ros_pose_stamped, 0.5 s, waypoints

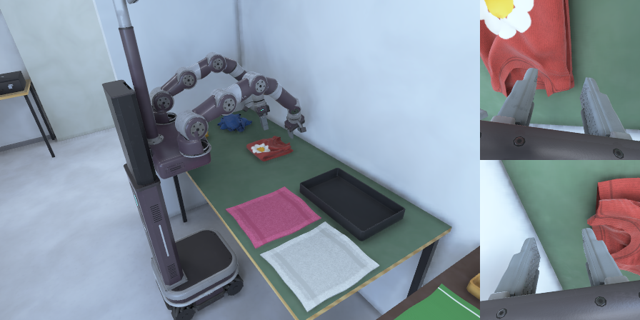R 668 -91 884, 35 33 -88, -93 5 -35, 50. L 581 72 889, 8 -22 -97, 38 91 -17, 50. Base. Camera -292 -1237 1629, 40 76 -52, 86 -51 -7
right_pose: {position: {x: 0.6681, y: -0.0909, z: 0.8836}, orientation: {x: -0.688, y: 0.682, z: -0.007, w: 0.249}}
right_gripper: {position: 0.0498}
left_pose: {position: {x: 0.5806, y: 0.0722, z: 0.8887}, orientation: {x: 0.189, y: 0.975, z: -0.099, w: 0.059}}
left_gripper: {position: 0.0501}
base: {forward: 0.0000, left: 0.0000, turn_left: 0.000}

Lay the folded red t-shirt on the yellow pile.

right_pose: {position: {x: 0.6680, y: -0.0908, z: 0.8837}, orientation: {x: -0.688, y: 0.682, z: -0.007, w: 0.249}}
left_pose: {position: {x: 0.5545, y: 0.0760, z: 0.8895}, orientation: {x: 0.035, y: 0.992, z: -0.119, w: 0.000}}
base: {forward: 0.0001, left: 0.0000, turn_left: 0.000}
